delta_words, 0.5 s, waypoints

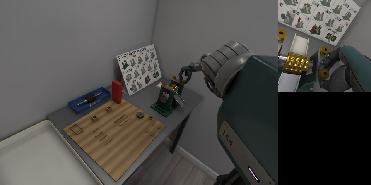R 345 506 835, -1 100 -1, -49 0 87, 16, tips 9 31 123, 24 59 125, 6 66 126, -10 40 59, -21 40 53. Base. Camera 703, 6 60 80, 99 -11 0

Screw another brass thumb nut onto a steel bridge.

R left 1 away 3 cw 50 tipright 1 close 16t508512497i498497499m500489496r500502497l500501497 B500500500
